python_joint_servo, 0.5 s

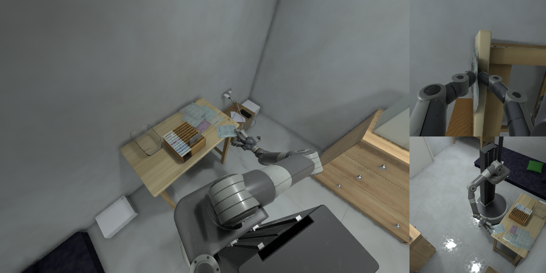R joints 95 101 29 76 47 73 -8, 500 -416 0, 99 16 -4, -3 -1 -100, 1, tips 0 -15 177, 30 119 162, 0 9 180, -30 121 160. Torso joints 774. Base. Head -28 55. Camera 4 122 932, 51 -27 -82, -47 -88 0
arm.servo_j([1.649, 1.760, 0.513, 1.324, 0.812, 1.267, -0.137])
arm.gripper.move(0.001)
arm.move_thumb(0.000, -0.015, 0.177)
arm.move_index(0.030, 0.119, 0.162)
arm.move_middle(0.000, 0.009, 0.180)
arm.move_ring(-0.030, 0.121, 0.160)
torso.move(0.774)
base.move(0.000, 0.000, 0.000)
head.move(-0.488, 0.959)

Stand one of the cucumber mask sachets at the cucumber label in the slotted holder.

arm.servo_j([1.659, 1.694, 0.512, 1.409, 0.872, 1.190, -0.140])
arm.gripper.move(0.000)
arm.move_thumb(0.000, -0.011, 0.175)
arm.move_index(0.030, 0.116, 0.164)
arm.move_middle(0.000, 0.001, 0.177)
arm.move_ring(-0.030, 0.116, 0.164)
head.move(-0.486, 0.960)
